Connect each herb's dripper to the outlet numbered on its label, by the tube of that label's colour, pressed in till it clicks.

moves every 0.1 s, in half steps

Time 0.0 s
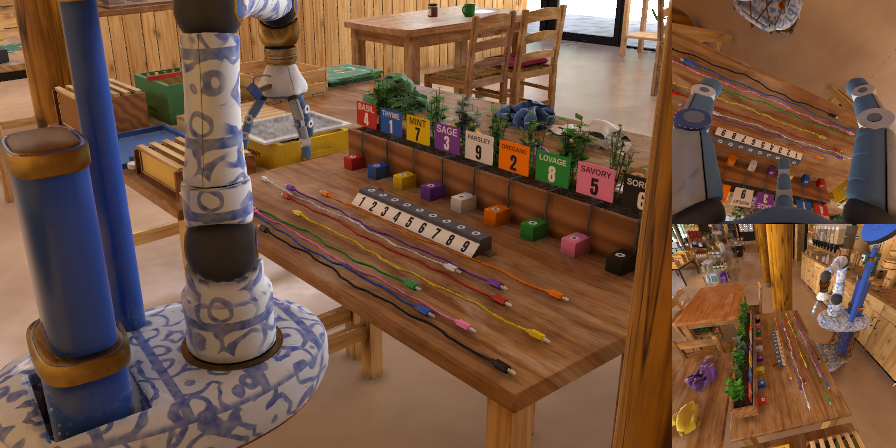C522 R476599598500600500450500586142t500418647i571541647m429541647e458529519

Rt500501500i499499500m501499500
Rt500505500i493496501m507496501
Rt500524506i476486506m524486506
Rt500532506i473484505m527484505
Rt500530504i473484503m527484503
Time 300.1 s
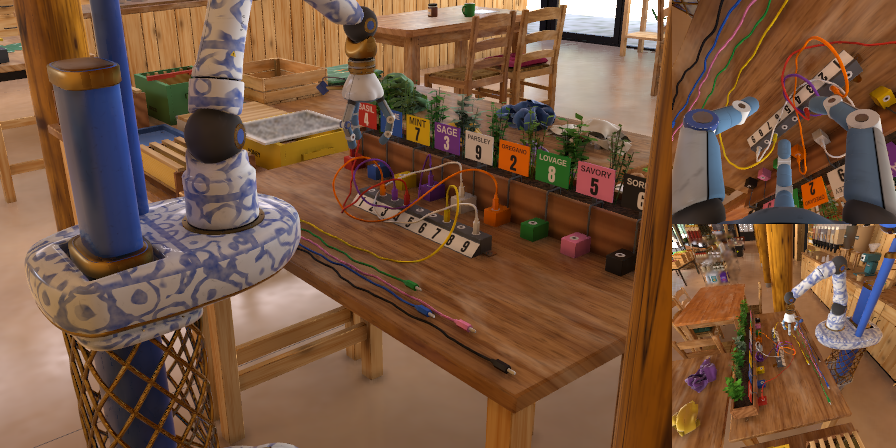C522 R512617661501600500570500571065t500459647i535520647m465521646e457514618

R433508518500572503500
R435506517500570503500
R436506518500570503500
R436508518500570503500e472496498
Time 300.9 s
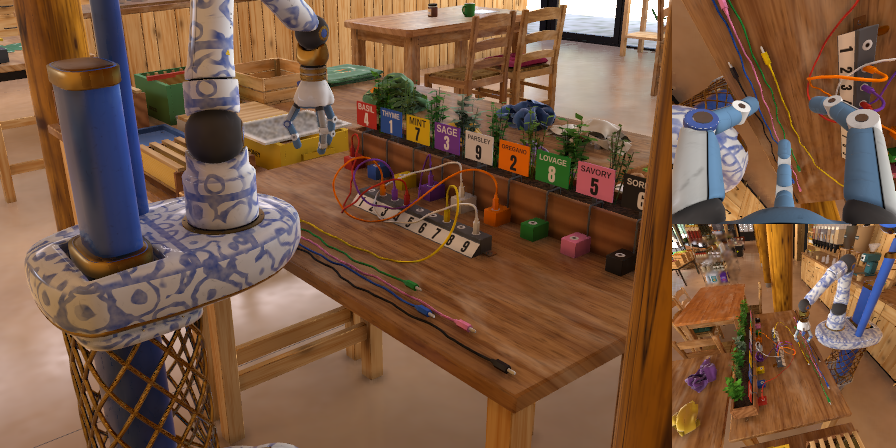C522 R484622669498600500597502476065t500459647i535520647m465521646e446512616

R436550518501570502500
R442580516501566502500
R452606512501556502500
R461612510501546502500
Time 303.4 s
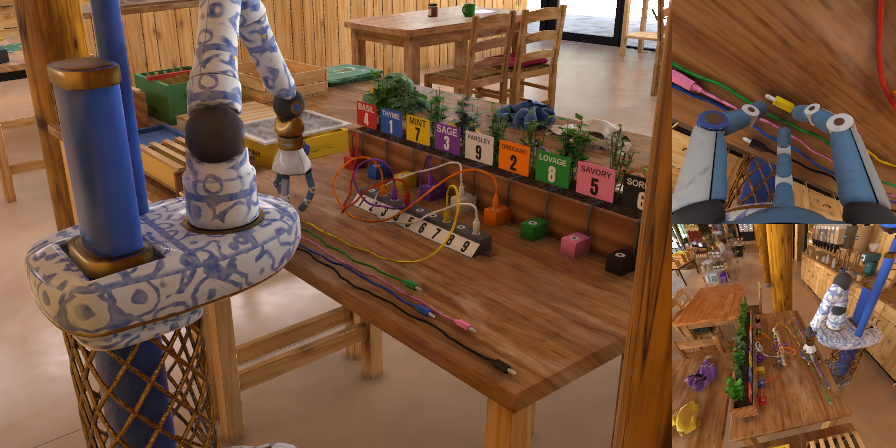C522 R471662674498600502567503425030t500470647i517510647m483510647e444528644

R510528505
R503522500
R500516500
R500512500
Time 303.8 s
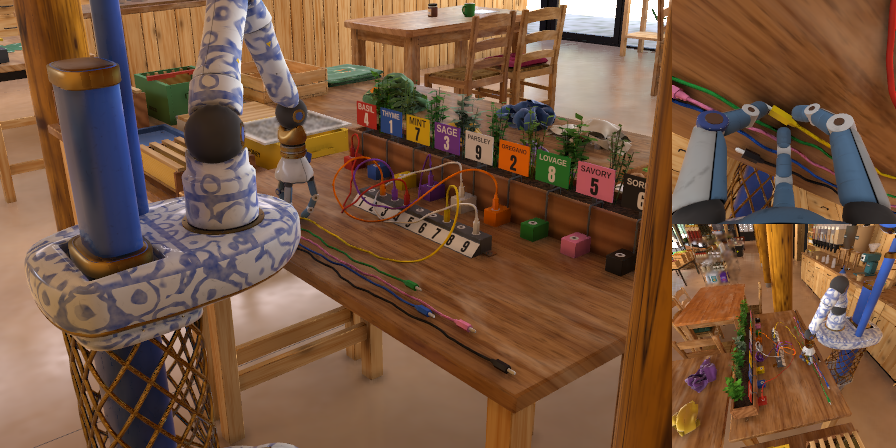C522 R471667675498600502568503426030t500470647i517510647m483510647e447531648

R500510500t500499500
R502508499t500499499
R502506499
hold
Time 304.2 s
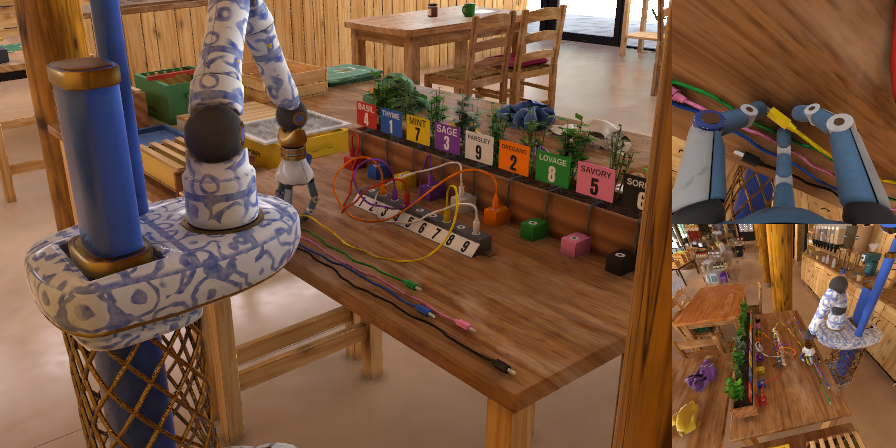C522 R472668675498600503567504426030t500469646i516510647m483510647e448532648

Rt500500501
Rt500501502
Rt500503502i497498500m503498500
Rt500503502
Ri497498500m503498500
Rt500502500i497498500m504498500
Rt500500499m503499500
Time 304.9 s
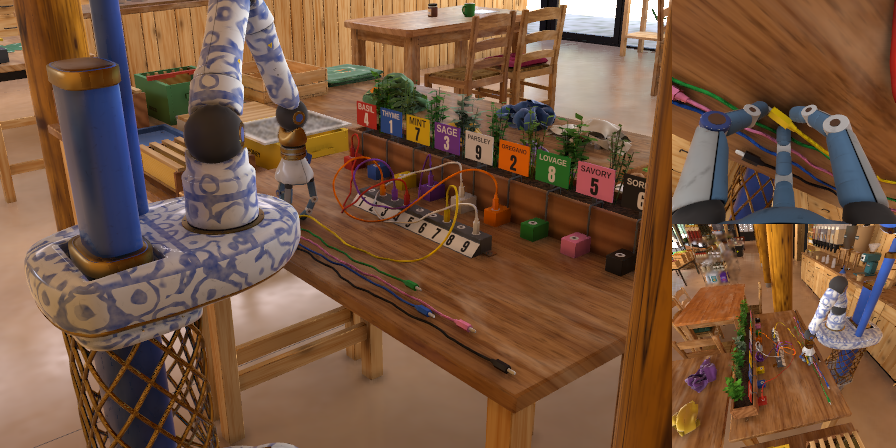C522 R471667675497600503567504426024t500471648i514508647m486508647e448531648

Rt500499498i496498499m504498499
Rt500497499i495498499m505498499
Rt500497499i494497498m505498499
Rm506499499
Rt500501500i494499497m506500498
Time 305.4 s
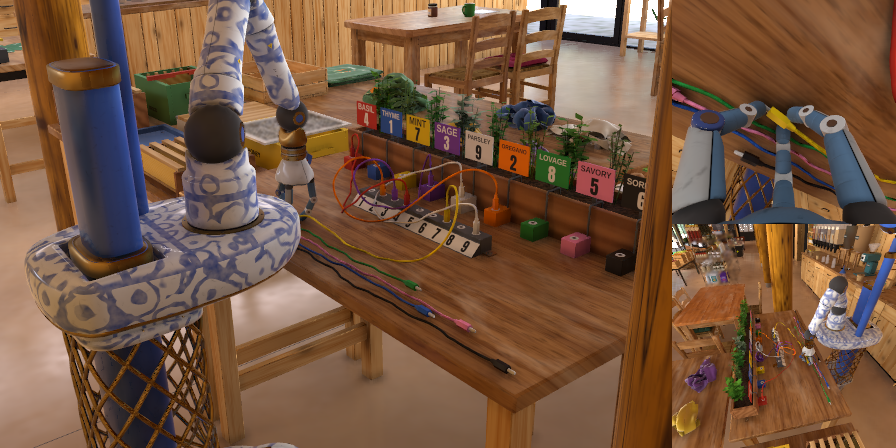C522 R472668675497600503567504426023t500468645i512506647m488506647e448532648

Rt500503501i495501498
hold
R500504500t500501501i500501500
R500504500501500502500t500502501
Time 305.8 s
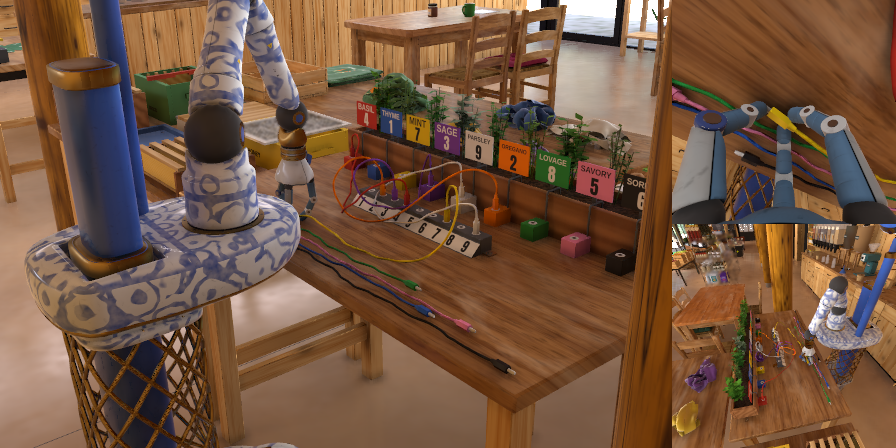C522 R471668675497600503567504426022t500470646i512507647m488507647e448532648

R502504496511500509500i499500499e549494487
R503502495520500520500t500502501i497500498
R505502493525500526500i497499498
R506500495528500526500t500499500m503500499
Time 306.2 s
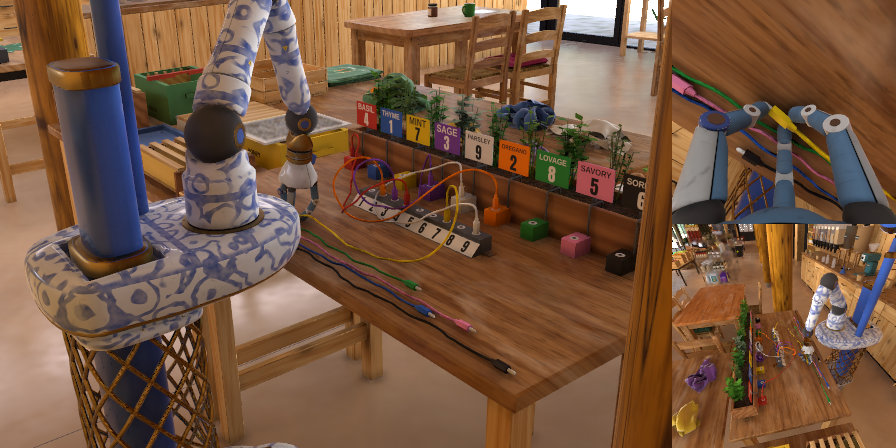C522 R472668674486598515566520428021t500471647i513507646m490507646e465530642

R505498496528500526500i497500499
R505498496528498526500t500497498
R505498496529500528500t500498499
R505498496529500528500t500499500
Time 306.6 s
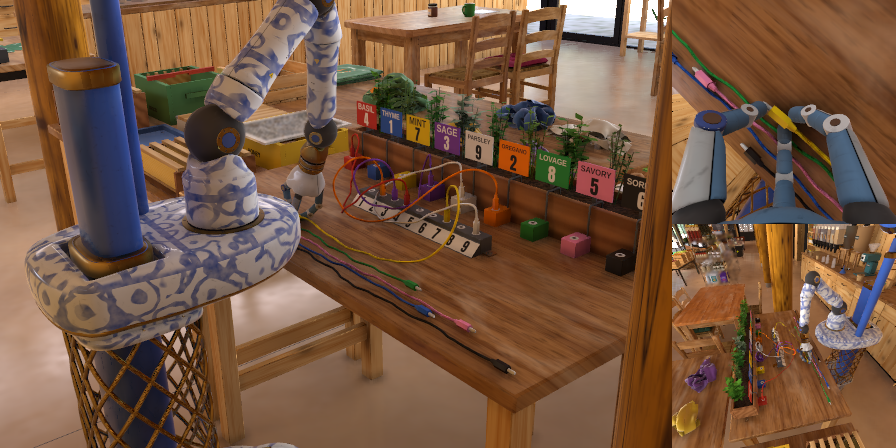C522 R472667674469589533560545434023t500469646i513507646m490507646e492535627

R505496496529500528500i497500498
R505496496529500528500t500501500e569548446
R505498496529500528500t500501500
R505500496528500526500m503500499
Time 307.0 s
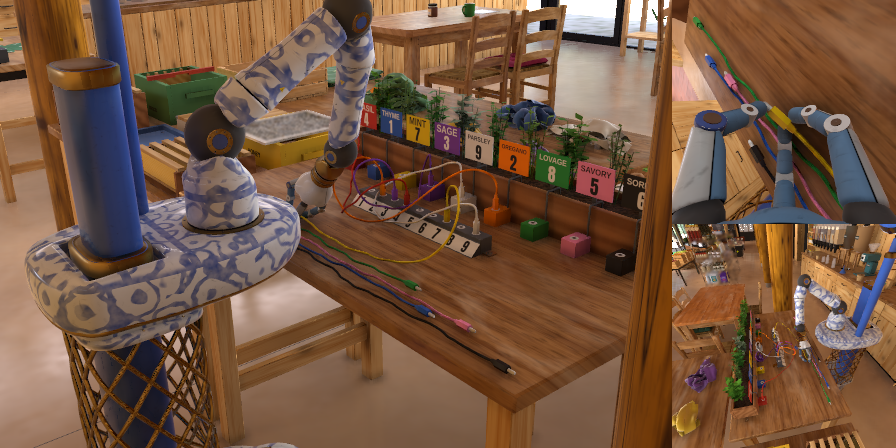C522 R472666674453573550549568446022t500469646i513507645m490507647e507544615

R505500496529500525500
R505500496527502525500
R503502497517500517500
R502502499
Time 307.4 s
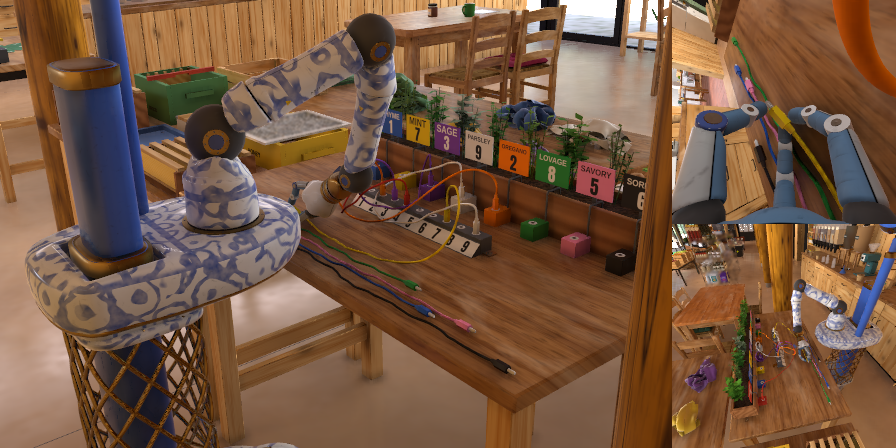C522 R473666673443555561537584460022t500470647i512507645m490507646e516555608

hold
hold
Rt500503500i503502502m499499500
Rt500505500
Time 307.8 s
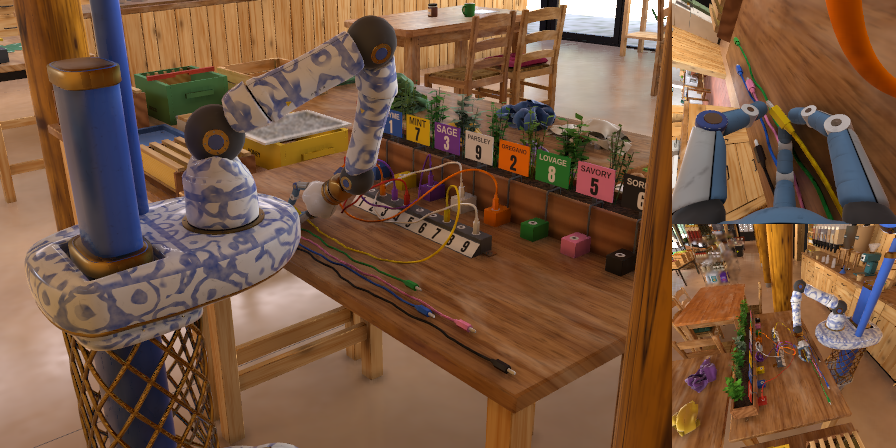C522 R473666673443554562537584460022t500470647i513507645m490507646e516556608

Rt500505500
Rt500505500
Rt500505500
Rt500505500
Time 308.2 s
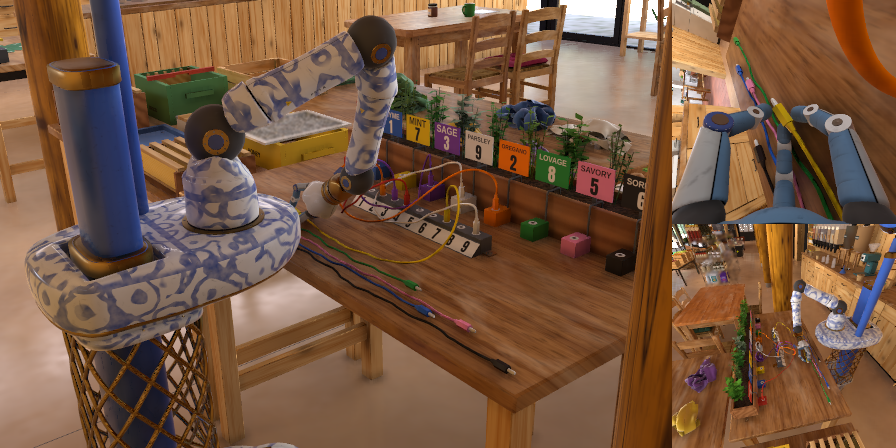C522 R473666673443555561537584460019t500477647i515509647m490507647e516556608

Rt500505500
Rt500505500
Rt500505500
Rt500505500
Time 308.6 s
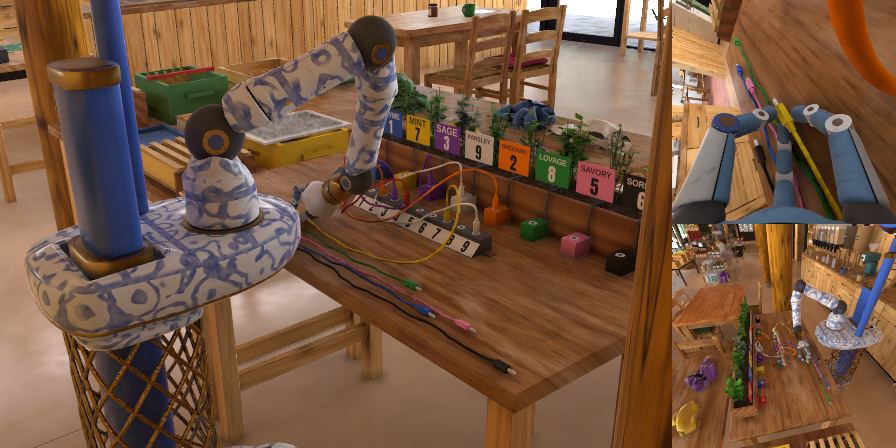C522 R473666673443555561537584460016t500483647i515509647m489507647e516556608

Rt500505500
Rt500505500
Rt500501499i498499499
Rt500512493i482489489m517490489
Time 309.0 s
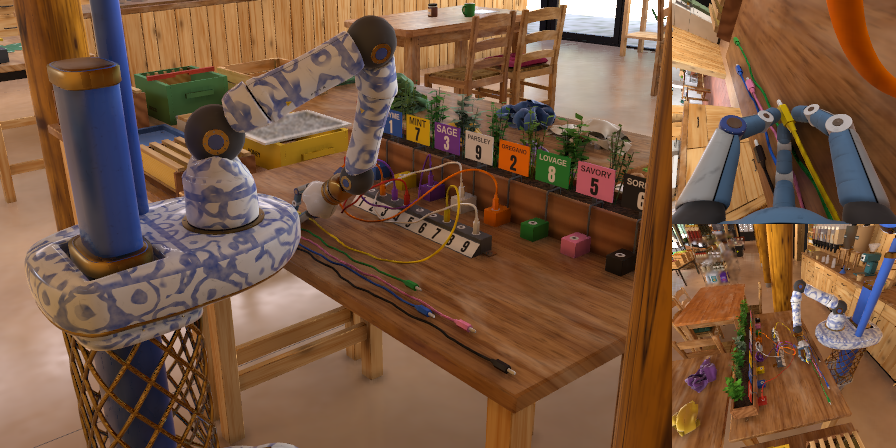C522 R473666673443555561537584460013t500487647i516510647m489507647e516556608

Rt500524484i467481475m531482474
Rt500531476i461477462m538478460
R500498500t500530477i462479464m537480463
R500494500499500498500
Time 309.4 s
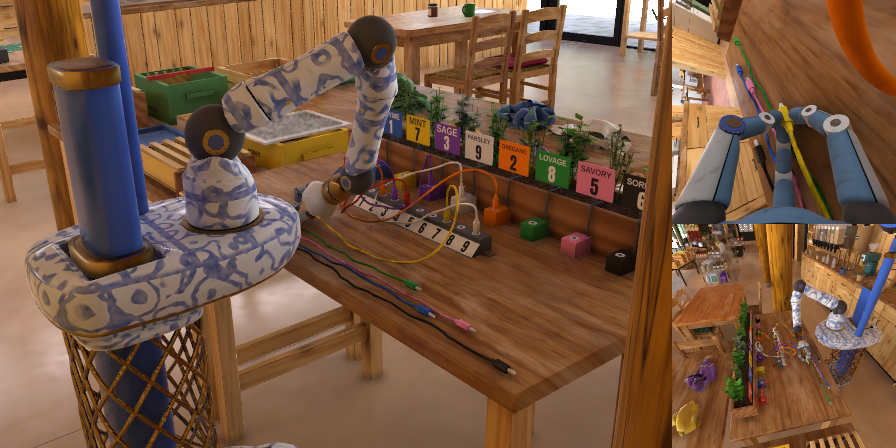C522 R473666673443555561537584460006t500490644i512507645m492504644e516555608

R500488500497500497500t500529479
R498478501491500492500t500528479
R498468501485500486500
R498460501481500482500
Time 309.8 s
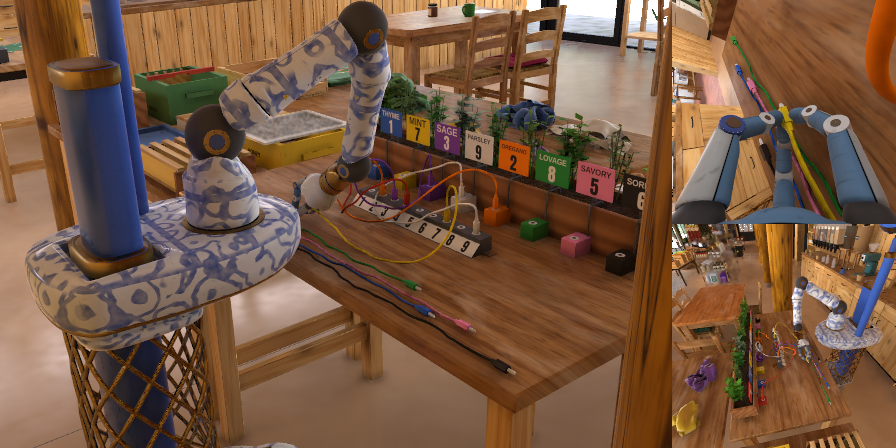C522 R473662673446561558542579455006t500490644i512508645m492504645e511547609

R497454500480500480500
R497454503479500481500
R497460503483500483500
R501476502489500491500
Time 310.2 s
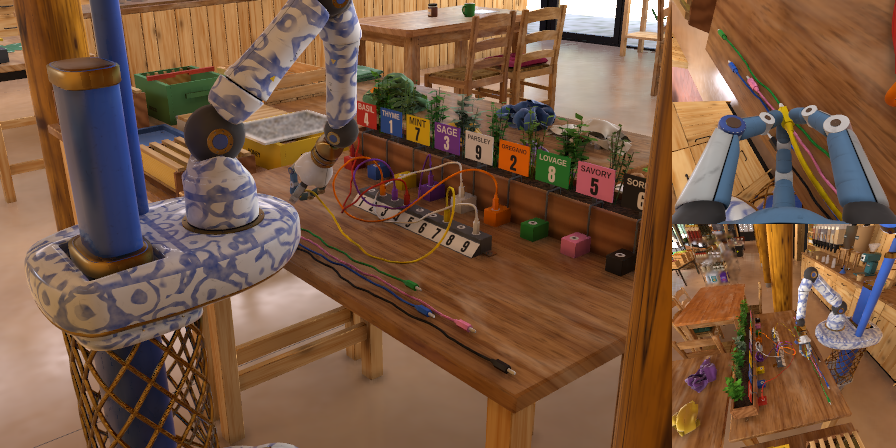C522 R473653674456576548551565444006t500490644i512508645m492504645e495530613

R502490499
hold
hold
R504482505497492497500t500528480m537481463
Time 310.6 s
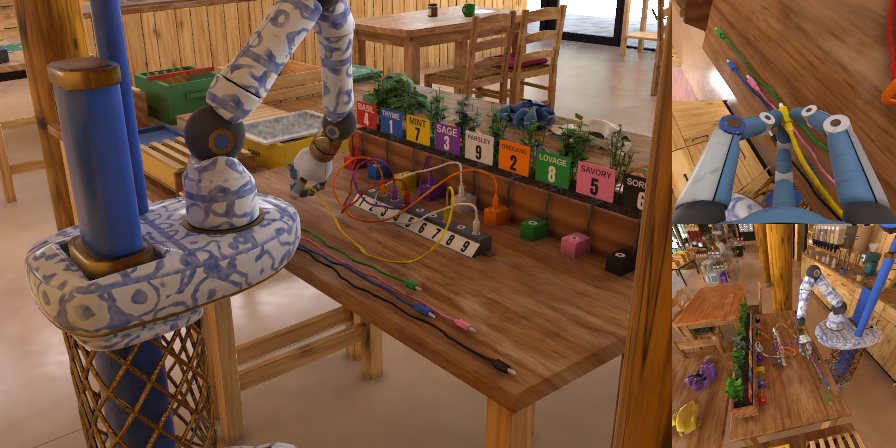C522 R473652673457577547552564443006t500490644i512508645m492504645e492529614

R510460512493484492500
R516438518490478488500
R521424521487472485500
R528414526486466483500
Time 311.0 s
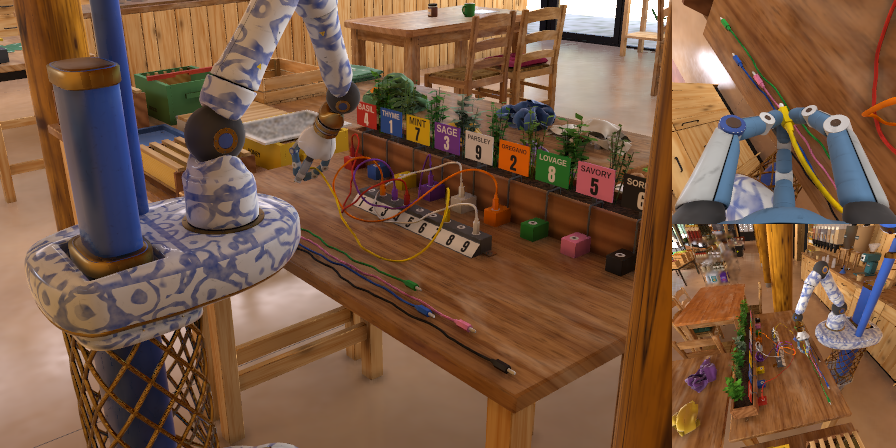C522 R476640676457583535565556448006t500490644i512508645m492505645e479521616

R533412529486462481500
R540424537486460478500
R548440543488458476500
R554458551489458475500
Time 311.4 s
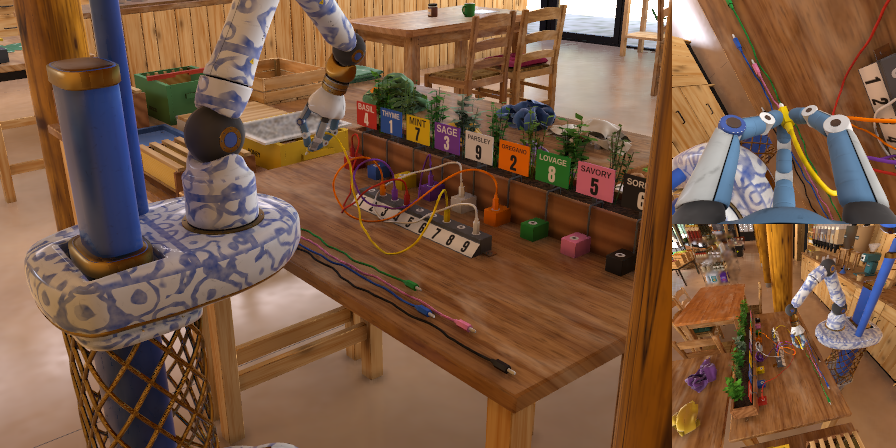C522 R485624683463592514585539465006t500490644i512508645m492505645e471519619

R561470556492458475500
R562480557495460476500
R564484556495460476500
R564484556498458473500i462479463m537482463
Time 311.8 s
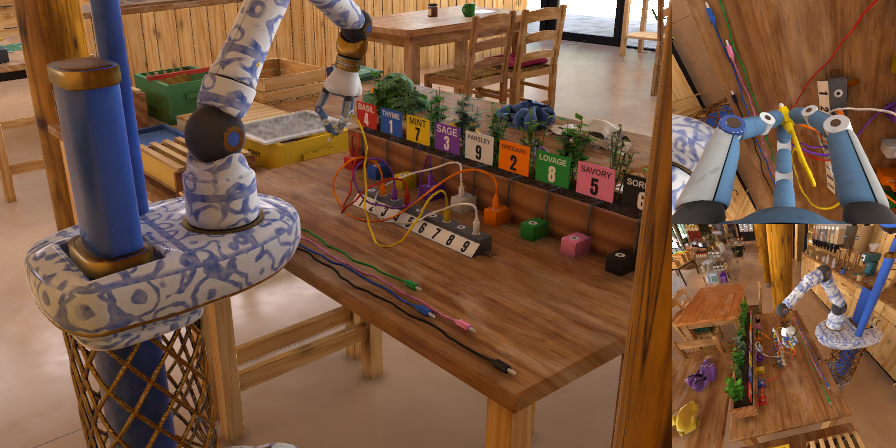C522 R499619694478598500597522491006t500490644i512508645m492505645e474525630

R564486556501458473500
R564486556502458475500
R564486556505458475500
R564486556507458475500
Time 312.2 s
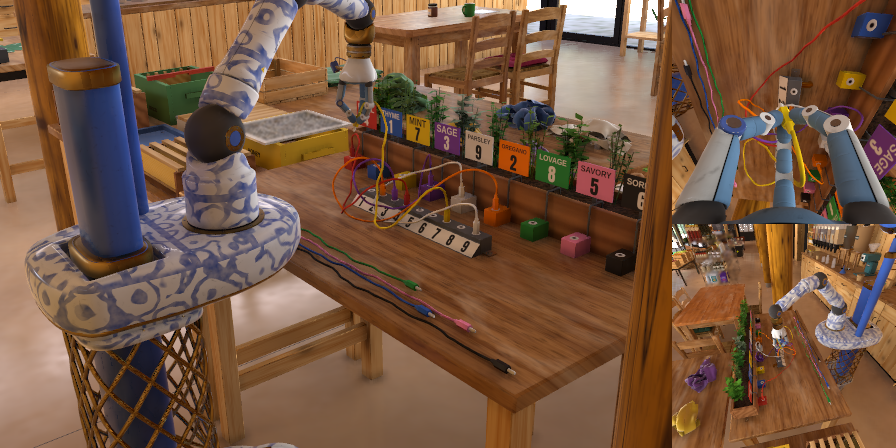C522 R513616705497600497598503521006t500490644i512508645m492505645e477533639

R564486556509458474500
R566492554510460475500t500529478i463478464m536479463
R567504556512460477500
R563536551513464478500
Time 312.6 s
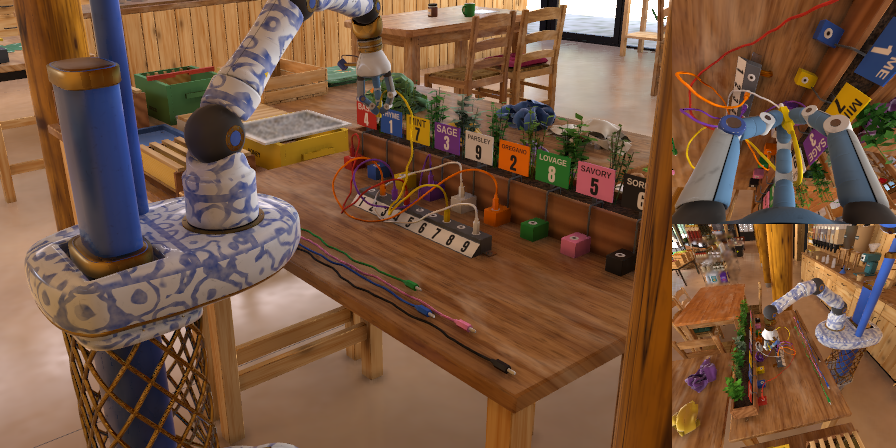C522 R526614715513599503588487545006t500490644i512508645m492504645e480539644

R558570545511470482500
R542598533509482489500
R530612522
R519606516505498496500
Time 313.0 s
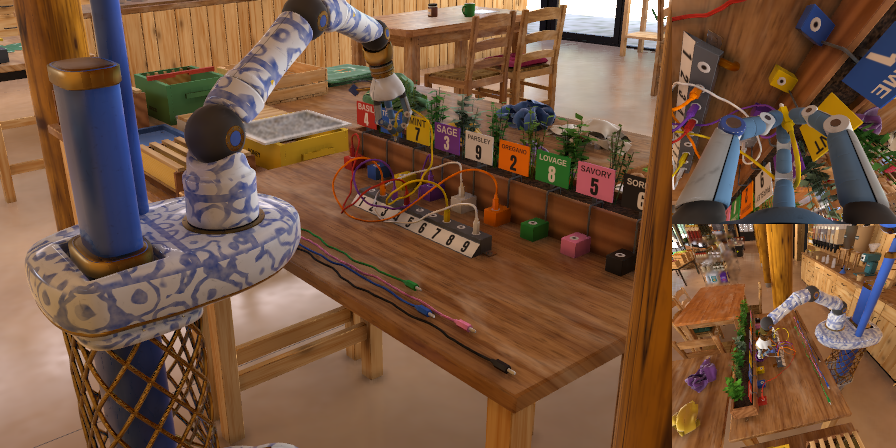C522 R537632725521597512577476558006t500490644i512508645m492504645e484550649

R516592513506500495500
R513572509506500495500
R511554506506500495500
R505530503
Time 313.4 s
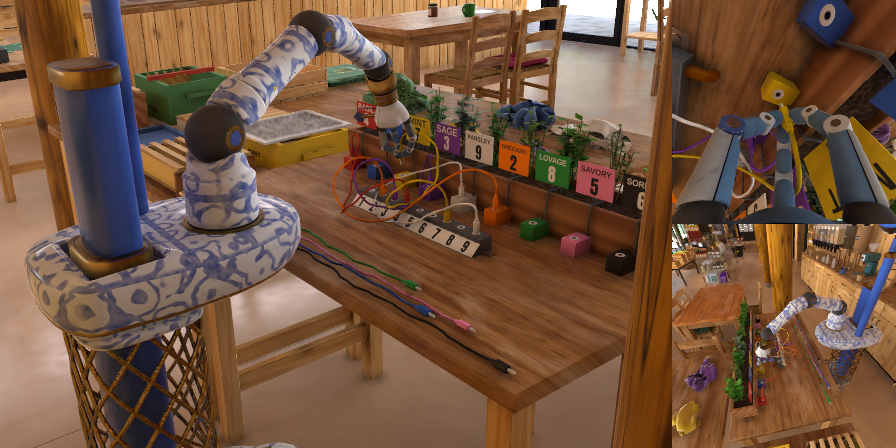C522 R540648727525596515576471558006t500490644i512508645m492504645e486557653

hold
hold
hold
hold
R499508498
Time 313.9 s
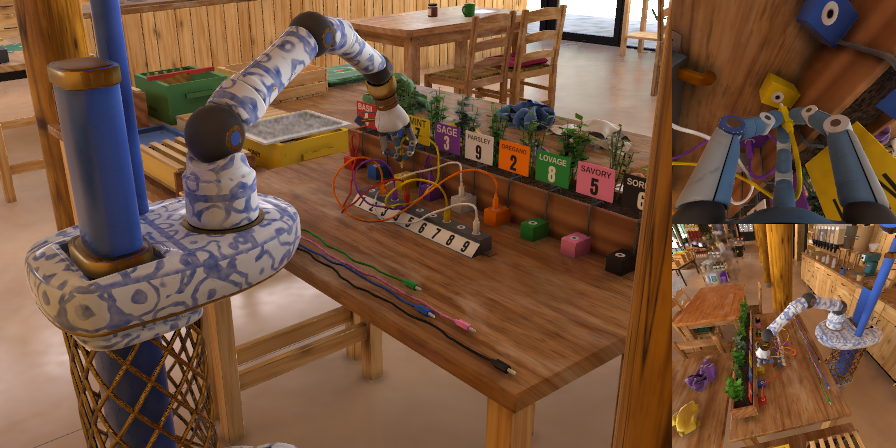C522 R541649727526595516576470558006t500490644i512508645m492504645e486558653

R499514498497500500500
R500518500
R500516500500500500500
R502512499
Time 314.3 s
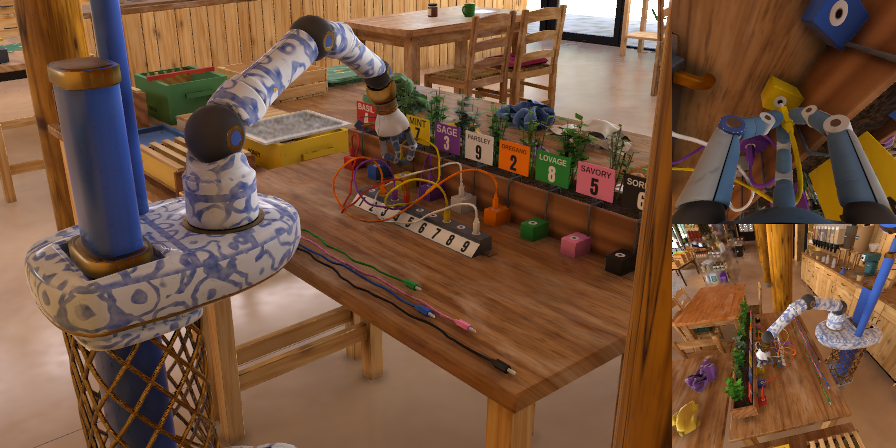C522 R541652727526596514576471558006t500490644i512508645m492504645e486560654

R502508499
R503508500
R503508500
R502508499
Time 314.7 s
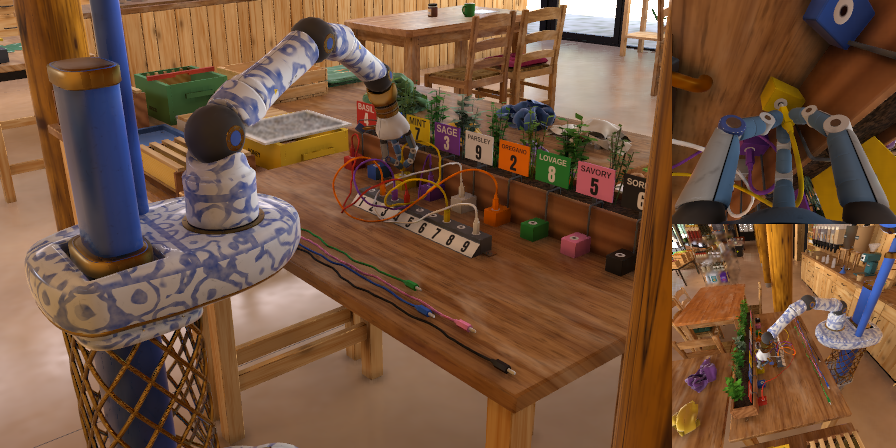C522 R541654727526596515576471558006t500490644i512508645m492504645e487561654

R499510498
R499512498
R500514500
R500512500
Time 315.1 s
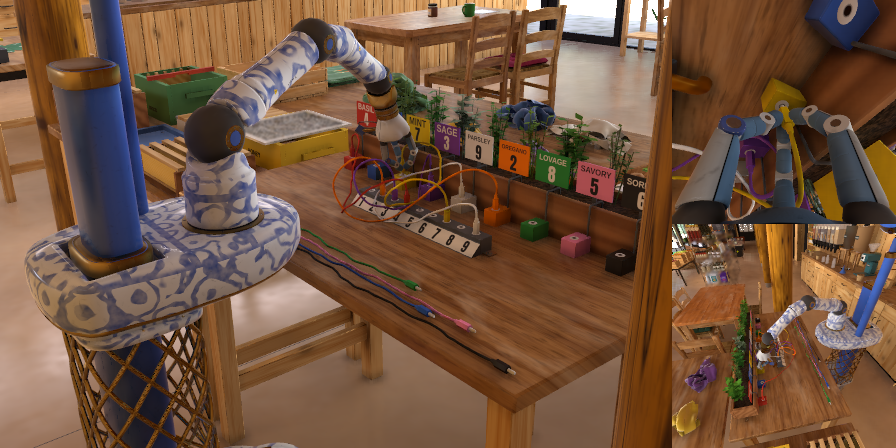C522 R541656727526595515576470558006t500490644i512508645m492504645e487561654

R500508500
hold
hold
R500512500
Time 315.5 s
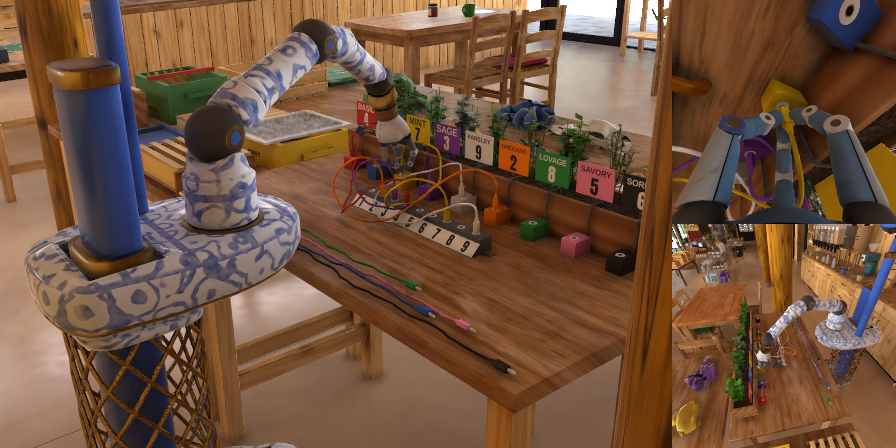C522 R541656727526595515576470558006t500490644i512508645m492504644e487562654

R500516500
R499520498
R499524498
R499528498
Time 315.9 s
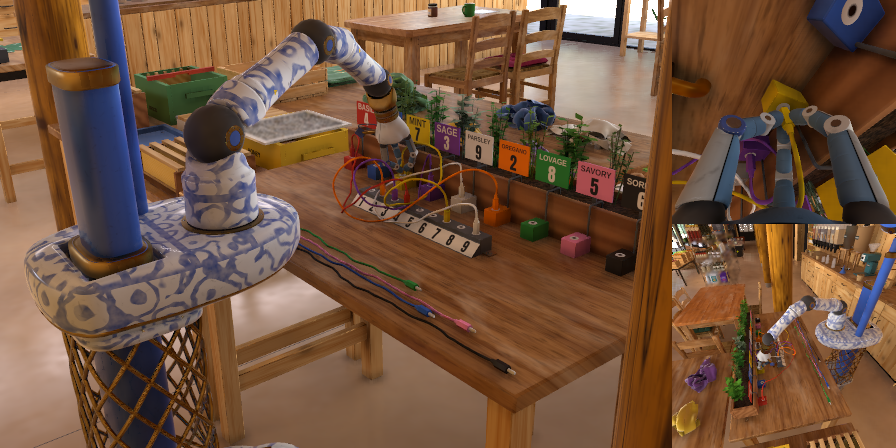C522 R541657727526595516576470558006t500491644i512508645m492505644e487562655

R499530498
R499528498
R499532498
R499532498
